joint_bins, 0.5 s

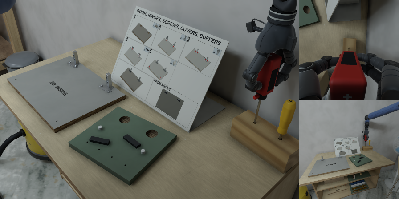R joints 105 70 -119 95 -76 4 150, 683 -639 202, -1 0 -100, 81 -58 -1, 36, tips 0 -31 158, 15 27 160, -15 28 160. Torso joints 875. Base. Camera -70 -588 662, 76 28 -59, 33 -94 -1

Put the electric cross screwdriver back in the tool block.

126 128 128 127 130 127 128 35 128 128 128 128 128 128 128 128 128 128 128 128 128
